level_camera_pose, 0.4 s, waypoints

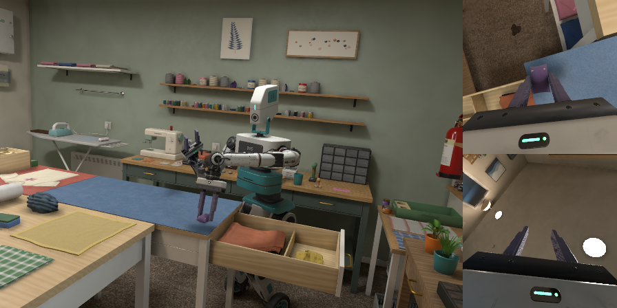R -203 224 1788, 1 -67 -75, 71 -52 47, 60. L -74 527 1363, -10 95 -29, -89 4 45, 46. Base. Camera 724, 1 17 98, 100 -8 0
R449556697501433425571448547060 L481632591490595471411504545046 B500500500

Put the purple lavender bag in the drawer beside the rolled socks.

L519629590490595471409502541043
